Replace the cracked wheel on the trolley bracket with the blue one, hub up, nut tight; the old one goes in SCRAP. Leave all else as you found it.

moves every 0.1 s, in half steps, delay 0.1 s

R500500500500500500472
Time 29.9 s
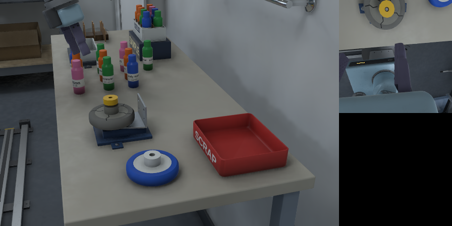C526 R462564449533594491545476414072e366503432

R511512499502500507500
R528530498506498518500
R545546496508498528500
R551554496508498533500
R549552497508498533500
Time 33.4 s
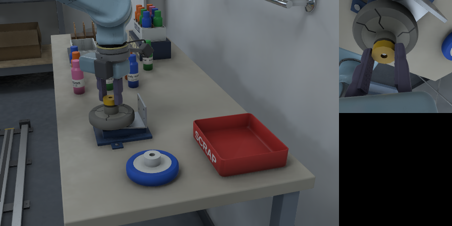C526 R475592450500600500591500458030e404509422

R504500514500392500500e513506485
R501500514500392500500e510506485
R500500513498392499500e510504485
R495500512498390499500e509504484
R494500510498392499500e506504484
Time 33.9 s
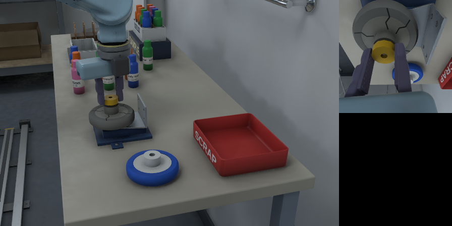C526 R475592453500600500584500554030e407511418

R492500509498390499500e504504483
R490500505498390499500e504504480
R490500502498394499500e503504479
R489500501498390499500e502506476
R488500498498390499500
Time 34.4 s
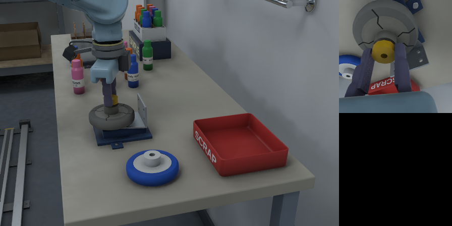C526 R472591455500600500499500600030e408512413

R491500495498392499500
R492500494498392499500e507510467
R494500492498392499500e511512459
R496502489498392499500e514514459
R498502487500390500500e515518458
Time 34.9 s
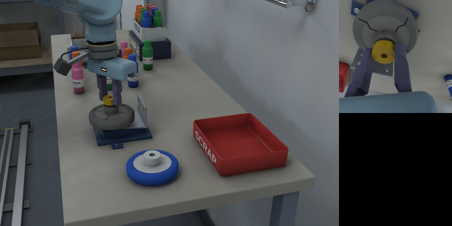C526 R469591453500600500414500552030e409514404

R500502487500392500500e518522457
R503502487500390500500e521526457
R505502488500392500500e522528458
R508502488500396500500e524528463
R511502491500398500500e527528465
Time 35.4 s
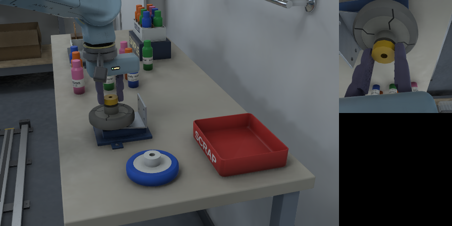C526 R469591449500600500410500456030e414520393

R512502492500398500500e526528470
R508502496500432500500e518520481
R506502500500472500500
hold
hold
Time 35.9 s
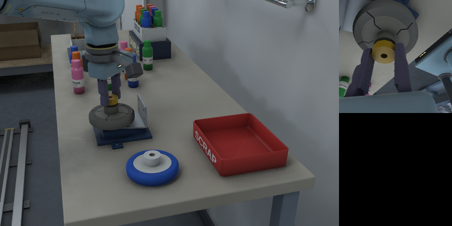C526 R470591448500600500451500413030e419525386

R500500497500500500510
R498500496500506500508
R492500501500542500500
R489500507500580500500
R488500511500596500500
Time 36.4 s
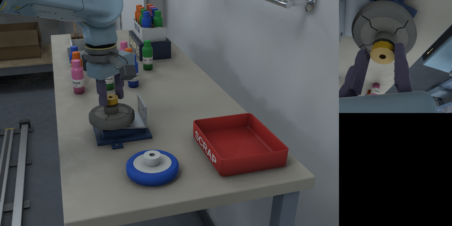C526 R469591448500600500433500426038e417524387

R491500513500600500500e479474534
R494500516500604500500e482476537
R499500517500606500500e481476541
R501500517498604499500e482478545
R504500517498608499500e485480545
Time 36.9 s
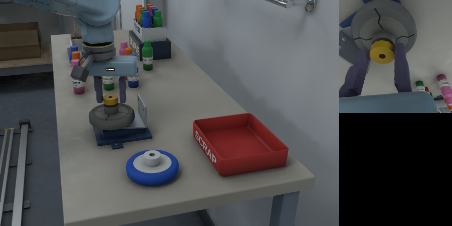C526 R468591452500600500401500513038e411517397

R507500516501610498500
R510498513501608498500
R512498510500608500500
R516500509500610500500e501494533
R517500504500608500500e505498525
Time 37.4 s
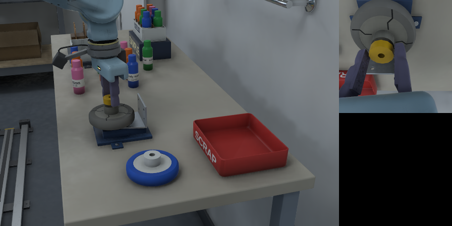C526 R470591455500600500461500592038e408512410

R516500500500608500500e502498523
R517500499500608500500e502498523
R518500494500610500500e500498521
R515500492500610500500e499496517
R512498486501608498500e496496515
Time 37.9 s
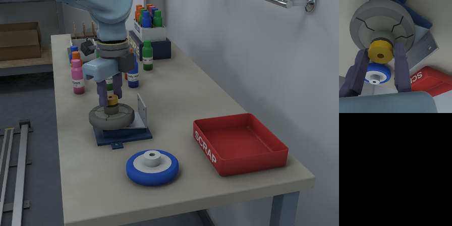C526 R475591455500600500559500581038e408512416

R510500485501610498500
R506500484500610500500
R503500484500608500500
R499500483500610500500
R496500483502610501500
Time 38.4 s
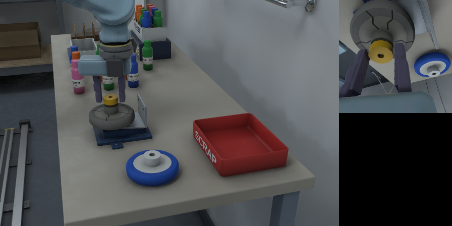C526 R477591451500600500599500489038e406510421

R495500485501606498500e488494505
R490500487501604498500
R489500491500586500500
R491500498500546500500
R495500503500514500462
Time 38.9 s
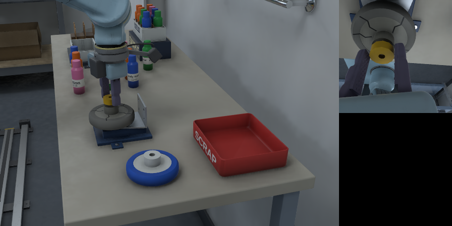C526 R475591447500600500554500416038e403509424

hold
hold
hold
hold
hold
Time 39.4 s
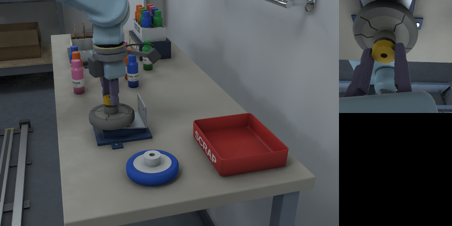C526 R474591448500600500552500414030e402508424

hold
hold
R506500502500456500500
R509500508500412500500
R509500511500396500500
R508500512500392500500e514508483
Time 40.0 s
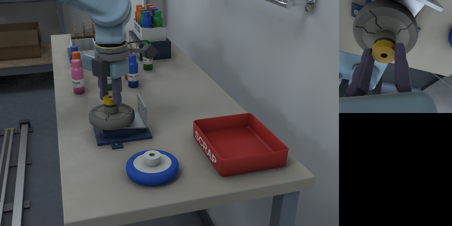C526 R475591449500600500582500443030e403509423

R505500512500390500500e514508480
R502500513500390500500e511506483
R500500513498390499500e510504485
R497500513498388499500e509504484
R494500510500388500500
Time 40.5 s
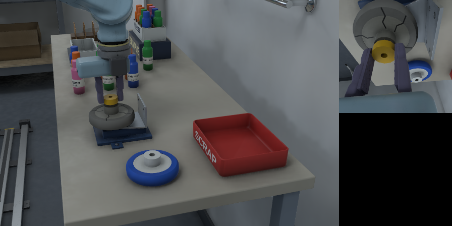C526 R475591453500600500591500542030e406511419

R492500509498390499500
R491500508498388499500
R489500504500388500500e505504475
R489500501498392499500e505506473
R488500498498390499500e504506474
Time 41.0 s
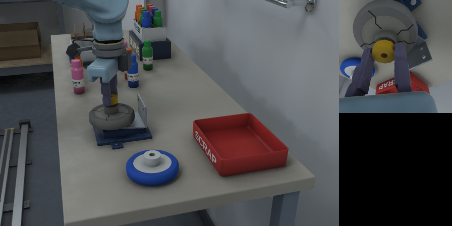C526 R472591455500600501511499599030e407511414

R490500497500388500500e503506471
R490502494498390499500e506508468
R492502491498388499500
R493502489500390500500
R496502489498390499500e514516459
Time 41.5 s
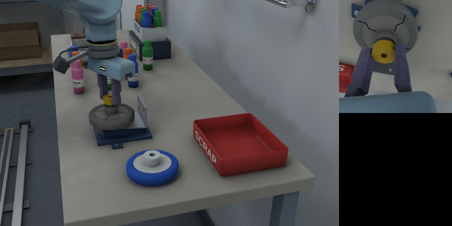C526 R469591453500600500420500560030e408513406

R499502486498388499500e519522453
R502502486500388500500e520524454
R503502487500390500500e522526456
R508502488500394500500e524528460
R509502489500396500500e525530464
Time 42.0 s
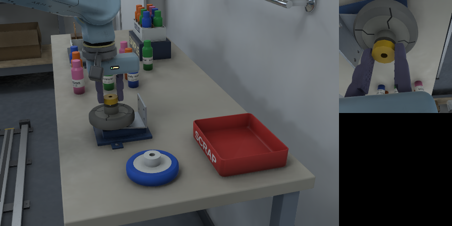C526 R468591449500600500408500461030e413519394

R511502491500398500500e527528468
R510502495500418500500e524522475
R505502497500458500500
hold
hold
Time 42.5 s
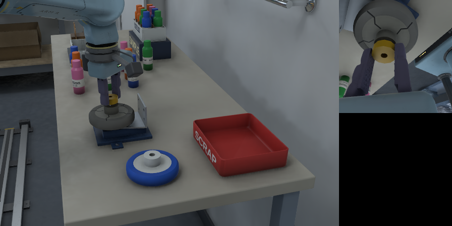C526 R470591448500600500452500412030e418525387

R500502497500500500510
R497502495500508500508
R493502499500542500500
R489500507500580500500
R490500512500598500500e476474532
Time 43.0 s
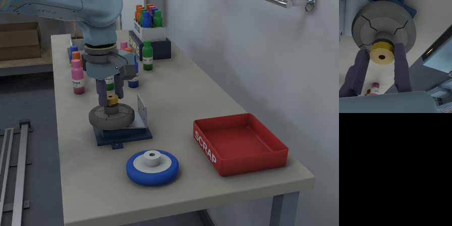C526 R469591447500600500434500425038e417523387

R490498515500604500500e477474536
R494498516500604500500e478474542
R497500516500602500500e481476544
R501500517500604500500e482478545
R504500517500608500500e485480545
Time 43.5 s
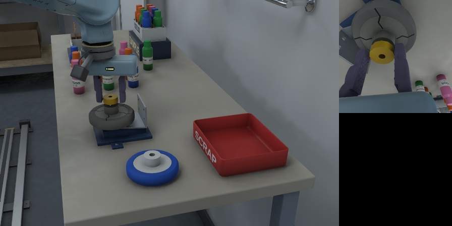C526 R468591451500600500401500513038e410516398

R507500516498610499500e488484545
R512500513498608499500e492488540
R512498510500608500500e496490536
R515498507501608498500e498492533
R517500504501608498500e501494530
